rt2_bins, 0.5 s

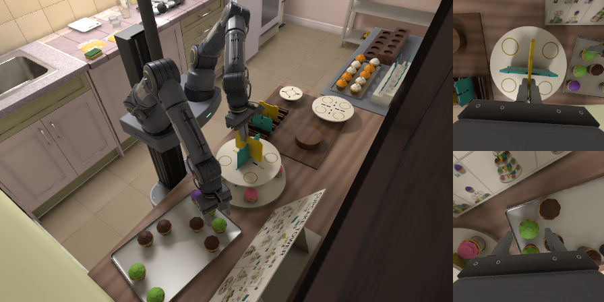R 560 -369 92, 16 -7 -99, -38 -92 0, 69. L 495 -104 227, 18 -2 -98, -11 -99 0, 4. Base. Camera 920 -751 988, -42 53 -73, 81 58 -4

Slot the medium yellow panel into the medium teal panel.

0 128 128 128 128 128 128 96 128 128 106 128 128 128 255 128 128 128
